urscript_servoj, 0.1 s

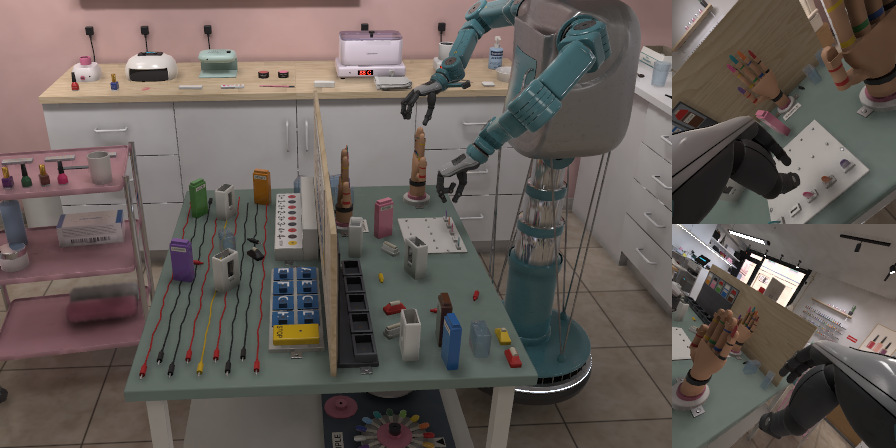R joints 49 75 -90 129 -24 -25 101, 385 -196 207, 28 36 -89, 84 36 41, 58, tips 15 10 124, 21 83 125, 4 83 125. L joints 73 50 -124 126 5 -70 110, 350 207 106, 1 1 -100, -100 -1 -1, 5, tips 15 -32 124, 15 -61 125, 6 -43 74. Torso joints 418. Base. Camera 765 1960 921, -5 -89 -45, -100 5 0
servoj([0.8634, 1.3108, -1.5765, 2.2527, -0.4165, -0.4385, 1.7709]) # right
rq_move(100) # right
set_thumb([0.015, 0.010, 0.124]) # right
set_index([0.021, 0.083, 0.125]) # right
set_middle([0.004, 0.083, 0.125]) # right
servoj([1.2658, 0.8717, -2.1613, 2.2035, 0.0869, -1.2300, 1.9140]) # left
rq_move(241) # left
set_thumb([0.015, -0.032, 0.124]) # left
set_index([0.015, -0.061, 0.125]) # left
set_middle([0.006, -0.043, 0.074]) # left
set_torso([0.418])
set_base([0.000, 0.000, 0.0000])

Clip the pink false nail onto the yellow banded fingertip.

servoj([0.8623, 1.3108, -1.5765, 2.2525, -0.4182, -0.4390, 1.7717]) # right
servoj([1.1745, 0.9366, -2.1392, 2.1150, 0.0111, -1.1044, 1.8920]) # left
rq_move(242) # left
